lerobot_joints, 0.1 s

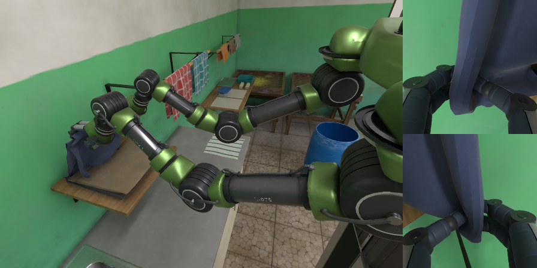R joints -12 57 71 -6 -98 9, 889 -91 1453, 94 0 -33, 33 0 94, 3, tips 0 -9 142, 12 11 145, -12 12 146. L joints -10 57 72 -5 -99 8, 888 110 1453, 94 0 -33, -33 0 -94, 3, tips 0 8 141, 12 -13 146, -12 -13 146. Torso joints 842. Base. Camera 272 515 1838, 30 -77 -56, -94 -33 -5
{"right_j1.pos": -11.8, "right_j2.pos": 57.5, "right_j3.pos": 70.9, "right_j4.pos": -5.9, "right_j5.pos": -98.0, "right_j6.pos": 9.3, "right_grip.pos": 2, "right_thumb_x.pos": 0.0, "right_thumb_y.pos": -9.0, "right_thumb_z.pos": 141.7, "right_index_x.pos": 11.5, "right_index_y.pos": 10.8, "right_index_z.pos": 145.0, "right_middle_x.pos": -11.5, "right_middle_y.pos": 11.7, "right_middle_z.pos": 145.6, "left_j1.pos": -10.4, "left_j2.pos": 56.8, "left_j3.pos": 72.4, "left_j4.pos": -5.5, "left_j5.pos": -98.8, "left_j6.pos": 8.2, "left_grip.pos": 3, "left_thumb_x.pos": 0.0, "left_thumb_y.pos": 7.6, "left_thumb_z.pos": 141.4, "left_index_x.pos": 11.5, "left_index_y.pos": -12.7, "left_index_z.pos": 146.1, "left_middle_x.pos": -11.5, "left_middle_y.pos": -12.7, "left_middle_z.pos": 146.1, "t1.pos": 842.0, "forward.pos": 0.0, "left.pos": 0.0, "turn_left.pos": 0.0}

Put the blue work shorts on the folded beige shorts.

{"right_j1.pos": -12.2, "right_j2.pos": 54.4, "right_j3.pos": 75.2, "right_j4.pos": -6.3, "right_j5.pos": -100.2, "right_j6.pos": 9.2, "right_grip.pos": 0, "right_thumb_x.pos": 0.0, "right_thumb_y.pos": 8.1, "right_thumb_z.pos": 133.0, "right_index_x.pos": 11.5, "right_index_y.pos": -5.0, "right_index_z.pos": 137.5, "right_middle_x.pos": -11.5, "right_middle_y.pos": -5.2, "right_middle_z.pos": 137.9, "left_j1.pos": -10.6, "left_j2.pos": 53.5, "left_j3.pos": 76.9, "left_j4.pos": -5.6, "left_j5.pos": -100.8, "left_j6.pos": 8.2, "left_grip.pos": 0, "left_thumb_x.pos": 0.0, "left_thumb_y.pos": -9.4, "left_thumb_z.pos": 132.4, "left_index_x.pos": 11.5, "left_index_y.pos": 6.2, "left_index_z.pos": 137.1, "left_middle_x.pos": -11.5, "left_middle_y.pos": 6.1, "left_middle_z.pos": 137.2, "t1.pos": 842.1, "forward.pos": 0.1, "left.pos": 0.0, "turn_left.pos": 0.0}
